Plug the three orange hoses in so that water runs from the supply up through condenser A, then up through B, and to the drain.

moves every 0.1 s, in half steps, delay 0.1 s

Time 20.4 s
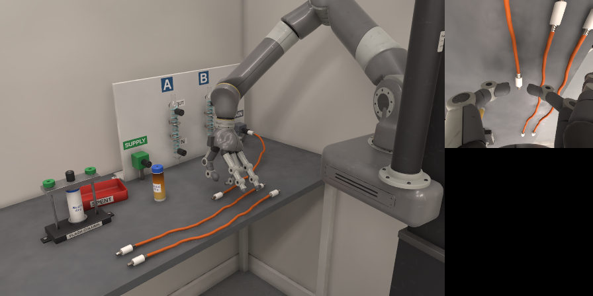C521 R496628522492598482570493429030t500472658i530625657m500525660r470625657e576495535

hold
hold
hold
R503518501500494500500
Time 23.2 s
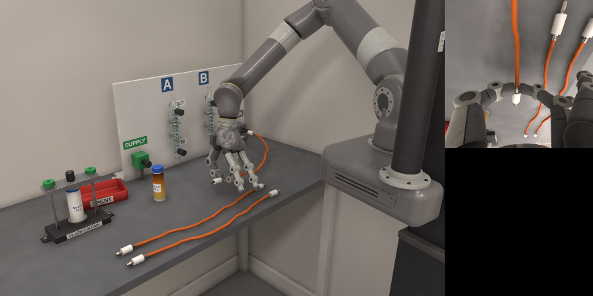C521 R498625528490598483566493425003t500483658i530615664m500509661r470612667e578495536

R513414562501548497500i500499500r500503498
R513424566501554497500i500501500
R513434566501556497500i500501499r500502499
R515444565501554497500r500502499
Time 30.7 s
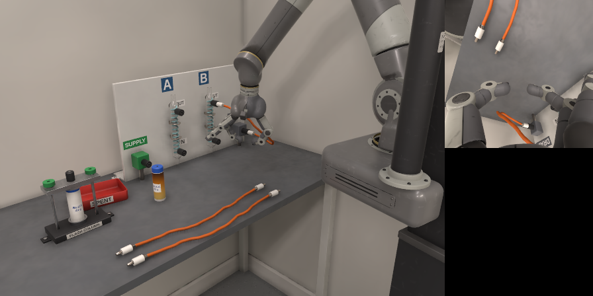C521 R518604549497599514404493528030t500472658i530625657m500525660r470621660e576464499

R519564433505554497500
R518562436504550495500
R513556458502536496500
R506548478502520499500
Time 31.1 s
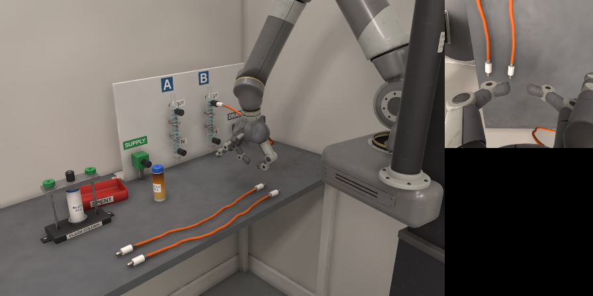C521 R522618534506598518424493565030t500472658i530625657m500525660r470621660e562467493

R502534492
R501520497
R500512500500500500500
R500506500
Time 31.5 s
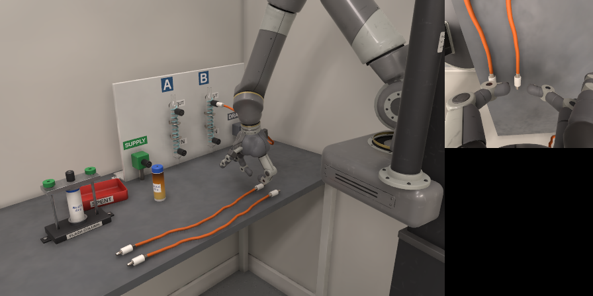C521 R524627529509598518433493574030t500472658i530625657m500525660r470621660e555471493

R500502500
hold
hold
R498520501500498500500
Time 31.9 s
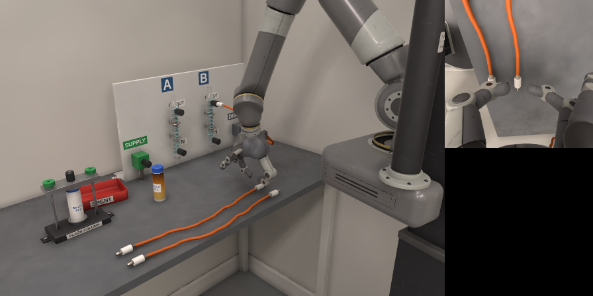C521 R524628529509598518434493574030t500472658i530625657m500525660r470621660e554472493

R497538499500496500500t500506500m500496500r500503497
R497540499t500507500m500495500
R498534501m500495500
R500528500m500495500
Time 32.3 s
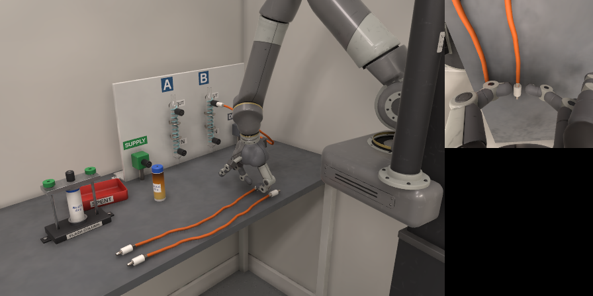C521 R523636529509598518432493573022t500477658i530625657m500522660r470621661e549476495

R500524500t500503500m500495500
R500514500m500495500
Rt500502501m500495500
Rt500502501m500495500
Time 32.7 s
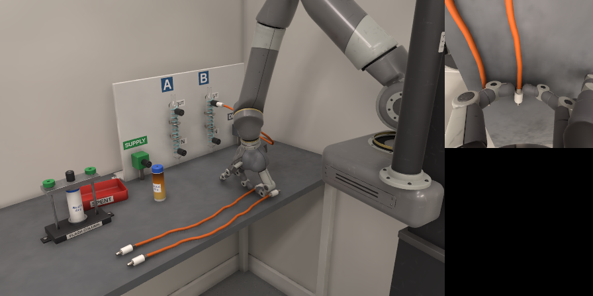C521 R524639529509598518432493573013t500480657i530625657m500517660r470620661e546479496

Rm500495500
Rt500503501m500495500
Rm500495500
Rt500500501m500500501
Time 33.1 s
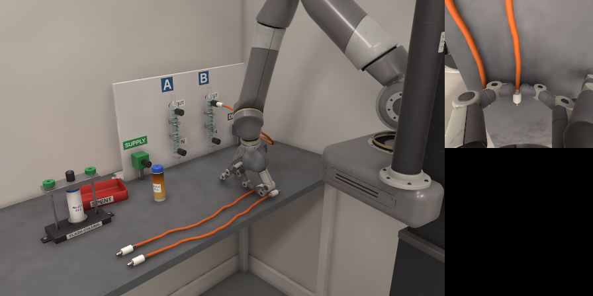C521 R523639529509598517432493573006t500482656i530625657m500511660r470620661e546479496

Rt500506497i500497503m500488493r500502498
Rt500514493i500494506m500477485r500499501
Rt500519489i500493506m500470477r500495504
Ri500492506m500472479r500493505
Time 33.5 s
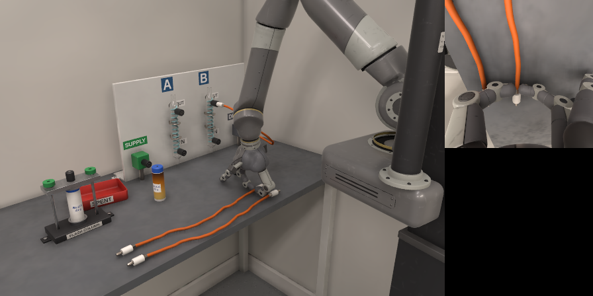C521 R523639529509598518432493573002t500483655i530621660m500509659r470619662e546479496

Ri500492506m500472479r500492506
Rt500517491i500492506r500492505
Ri500492506r500492505
Rm500471479
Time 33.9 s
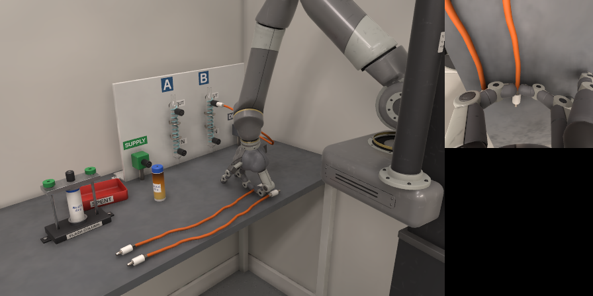C521 R523639529509598518432493573001t500484655i530617663m500509659r470611668e545479495

Ri500492506m500472480r500493504
Rt500515493m500475483r500494503
Rt500513494m500478486r500496502
R502498499t500511495i500495504m500481488
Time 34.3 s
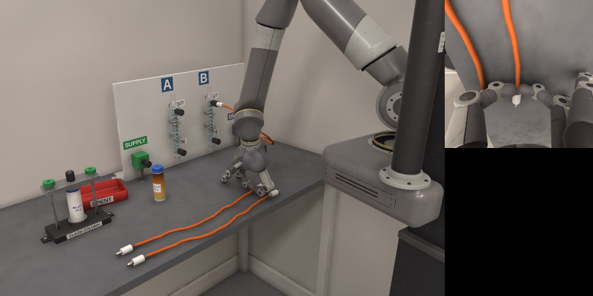C521 R523639529508598518432492573001t500485656i530615665m500509659r470602673e545479495

R502492499t500509496i500497502m500484490r500502499
R498482508497492495500t500507497i500499500m500487492r500504497
R491470521494480494500t500505499i500502498m500490495r500506496
R483470535491468492500t500503500i500506495m500494497r500507495
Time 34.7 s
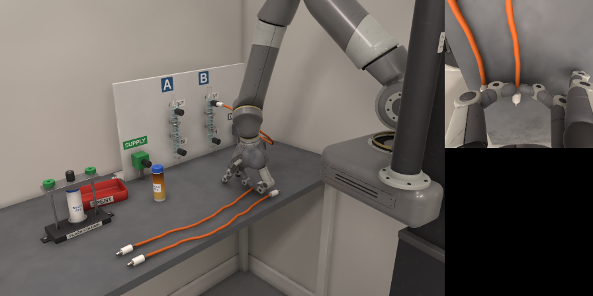C521 R522636530509598518429494570002t500484657i530609669m500509660r470603672e547478496

R478480545489458488500t500503499i500509493r500509495
R475486552489452488500i500510492m500493496r500508495
R473486553490450487500t500504498r500507496
R475486552491450484500t500505498m500491495
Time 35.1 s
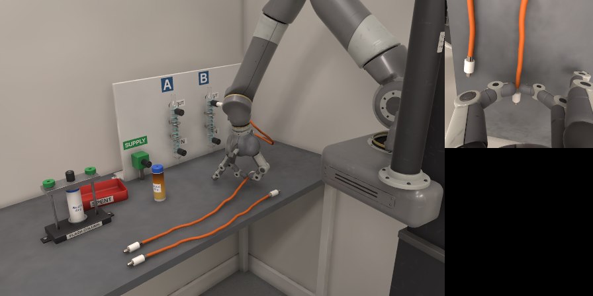C521 R518632541513598513410506543003t500483658i530612667m500510662r470613666e555479506

R472486551493450483500r500502499
R472486551495450484500t500506497m500490494r500499500
R475486552497452483500m500489493r500499500
R476484551499452482500t500506497i500506496m500488493r500499500e488526519
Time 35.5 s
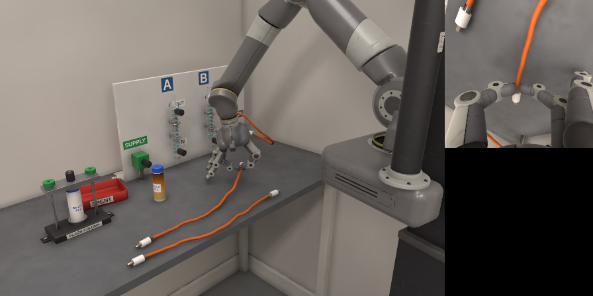C521 R512628552520597514402519506003t500483658i530613667m500510661r470614665e555484513

R476486551500450484500t500505497m500490494r500499501e487522514
R477484553502450483500t500504498m500493496r500501500
R479482551504450484500r500502499
R482478552506450483500i500500499
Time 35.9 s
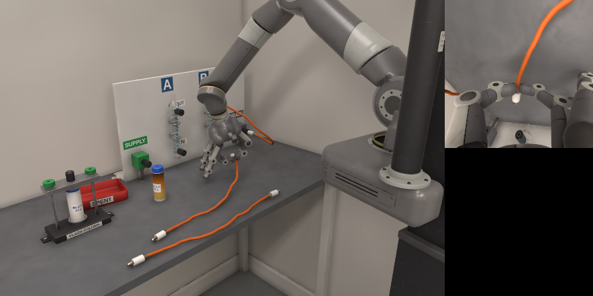C521 R507625564526594523410532469003t500483658i530618663m500510661r470615665e552489516

R489474557507452484500
R492478562506458487500i500499501m500492495r500501499
R495484563507466489500t500505498i500499501m500491495
R497496555506480494500t500504499m500493496
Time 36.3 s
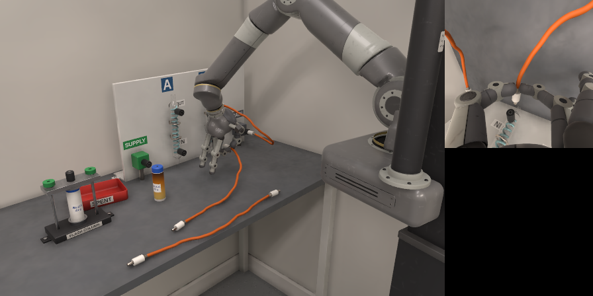C521 R504620577526590536430543443003t500483658i530618663m500510661r470616664e550491516

R497504539t500504498i500499501
R499506526
R500504516m500492495r500499501
R499502510i500498502m500491495r500497502
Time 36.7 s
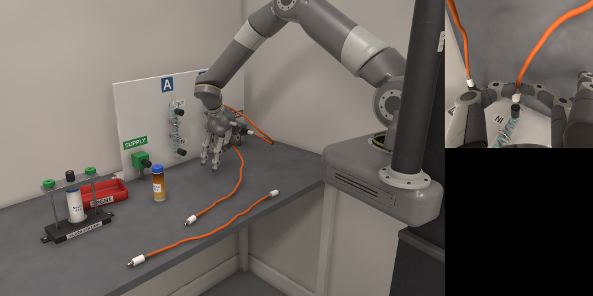C521 R504620585526589539434545440003t500483658i530617664m500510662r470617663e549494518

Rt500505497i500497502m500490494r500495503
R501502502500498500500r500495504
R501500502t500504498i500499500m500492495r500496503
Ri500499501m500493496r500499501
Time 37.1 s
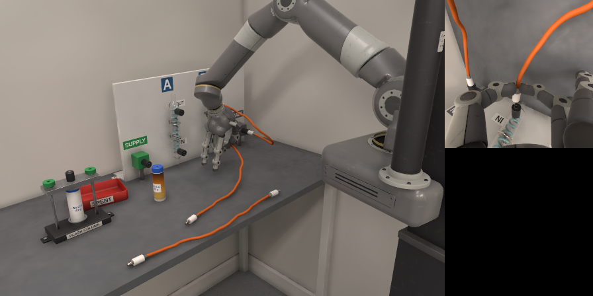C521 R504621587525589539435545439003t500484658i530614666m500510661r470612667e549495519

Ri500499501r500500499
Ri500499501r500502498
Ri500501499r500503498
hold
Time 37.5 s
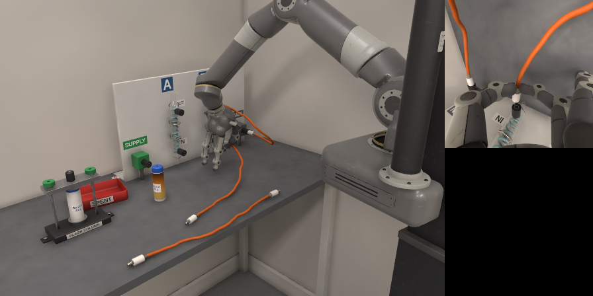C521 R504621587525589539435545439003t500484658i530613666m500510662r470612667e549495519

hold
R494502506504492502500
R491504512507484505500
R491506512505488504500
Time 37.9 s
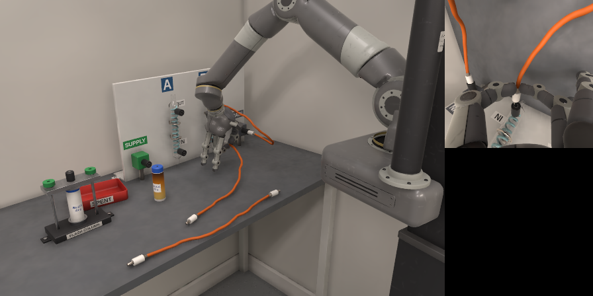C521 R503621588522588542437546437003t500484658i530615665m500510662r470614666e549494519

R493506511
R495506512
R496506509
R497502506
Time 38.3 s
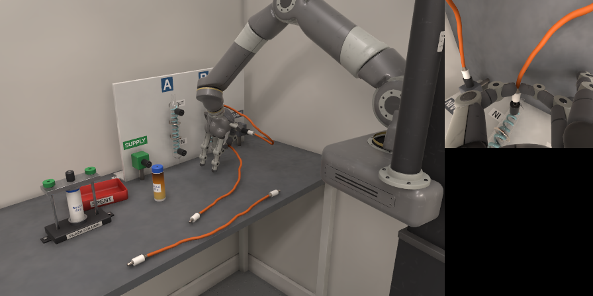C521 R501622590520588544438546436003t500484658i530615665m500510662r470614666e549495520

R496500505i500498501m500491495r500499500
R494496506t500505498i500497502r500498501
R493496504i500497502m500490494
Rr500499501
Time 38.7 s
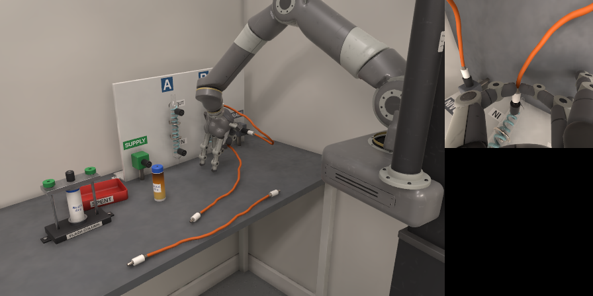C521 R501622591520588543438546436003t500484658i530613666m500510662r470612666e549496520

Rt500503498i500501500m500492496r500501500
Ri500503498r500502499
Ri500503497r500503498
Ri500504497r500503498
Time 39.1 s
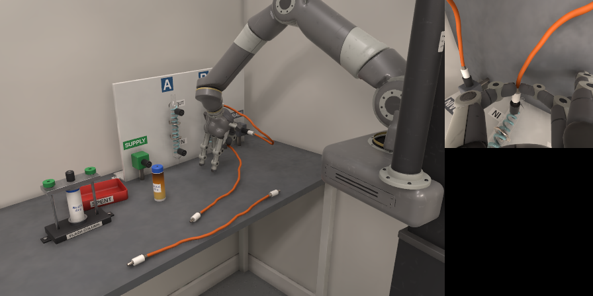C521 R501622591520588543438546436003t500483658i530614666m500510662r470614666e549496520

Ri500503498r500503498
R496496505r500502498
R496496505499498498500
R494496506495498496500i500501499
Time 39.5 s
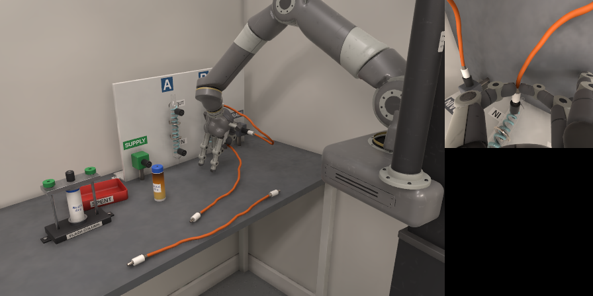C521 R501622591520588543438546436003t500483658i530617663m500510662r470617664e549496520

R490498510
R486498512
R486498512
R481494516
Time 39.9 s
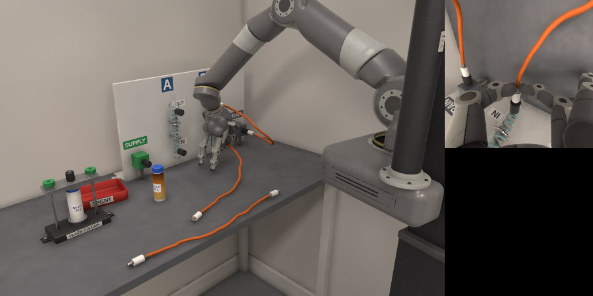C521 R500622592522588541439545435003t500483658i530618663m500510661r470617663e548498521

R477494520
R475494521
R481496518
Rt500504498i500499501m500492495
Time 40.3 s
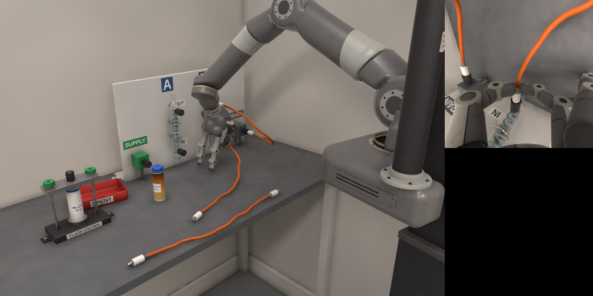C521 R499622593522589541439545435003t500483657i530618662m500510661r470617663e548500522

hold
Rt500505498i500498502m500490494r500499501
hold
Rt500506498i500500499m500489494r500497502
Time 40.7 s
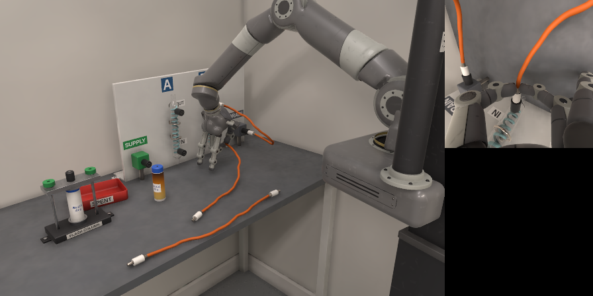C521 R499622593522588541439545435003t500484657i530617663m500510661r470617663e547500522

Ri500501499m500488493r500497502
Ri500502498
R489498509500498500500t500502498m500494495r500502499
R498500501500500500500t500494500i500505496m500506498r500507495
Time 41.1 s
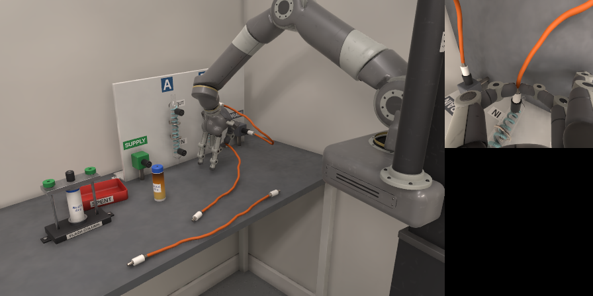C521 R499622593522588541439545435003t500484657i530615666m500510661r470614665e547500522

R500500500t500489501m500514499r500510492
R499498498t500488502m500515499r500508493
R506494490t500492501i500505496
R510488478i500505496m500505500
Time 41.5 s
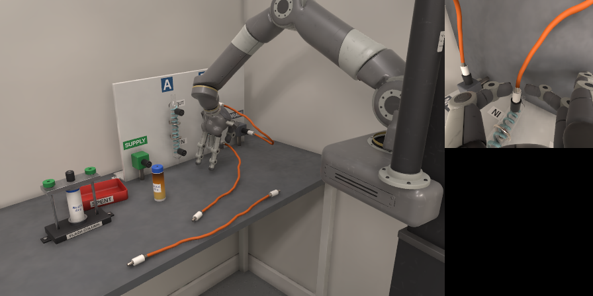C521 R499622593522588541439545435025t500475658i530617663m500522660r470623658e548499521

R512478465500498500500i500505496
R505474453498492501500i500505495
R472474444496478505500e520462483
R441478437491460508500
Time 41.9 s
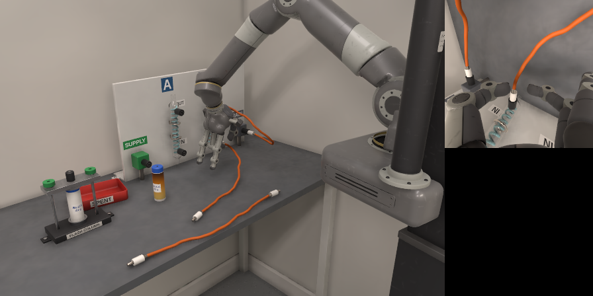C521 R501618586520589542440545433030t500472658i530622660m500525660r470624657e550492517

R438486429488452507500
R449492421486448508500
R465496416486448508500
R478500414485448506500
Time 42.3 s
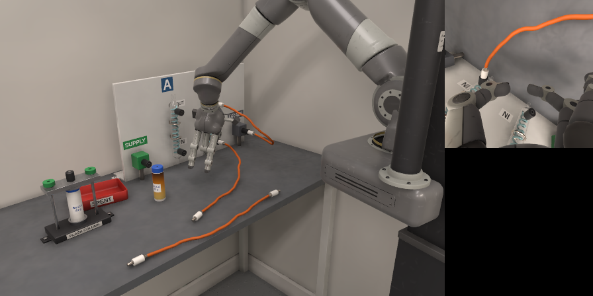C521 R488615570501592538465536414030t500472658i530624657m500525660r470624657e555485515

R485506411484446505500
R490508411484446505500
R493508409483448503500
R495508408482448501500
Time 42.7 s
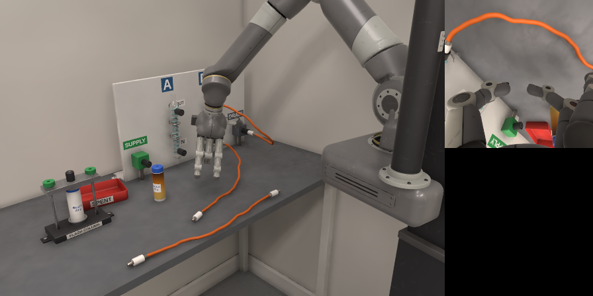C521 R484616547484596523507524403030t500472658i530624657m500525660r470624657e563480515

R497510407483446498500
R498510409484446496500
R499510406483448494500
R499512406483448494500
